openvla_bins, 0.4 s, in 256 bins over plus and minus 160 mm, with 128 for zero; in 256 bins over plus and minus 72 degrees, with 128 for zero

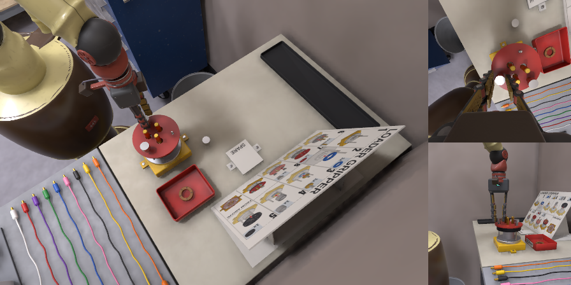R -195 -69 740, 6 42 91, 27 87 -42, 29. Base. Camera 784, -5 -41 -91

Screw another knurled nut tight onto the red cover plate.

128 129 128 123 92 50 57 128 128 128
